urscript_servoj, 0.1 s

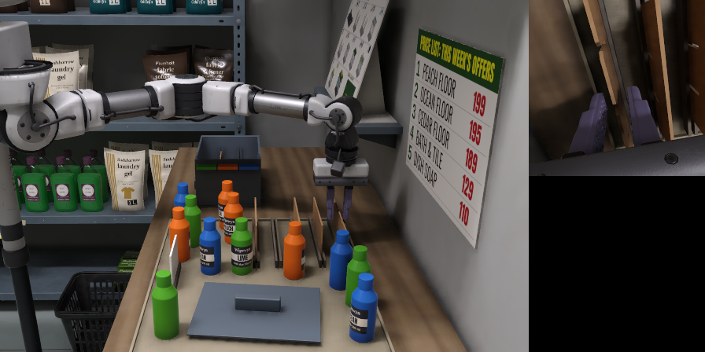R joints -42 91 91 71 -91 -89 61, 862 73 85, 0 0 -100, -100 0 0, 22. Torso joints 651. Base. Camera 668 -1062 587, 3 94 -34, 100 -3 1
servoj([-0.7395, 1.5799, 1.5911, 1.2456, -1.5827, -1.5531, 1.0657])
rq_move(203)
set_torso([0.651])
set_base([0.000, 0.000, 0.0000])

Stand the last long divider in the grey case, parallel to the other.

servoj([-0.7397, 1.5715, 1.5936, 1.2461, -1.5750, -1.5470, 1.0651])
set_base([0.000, 0.000, 0.0001])
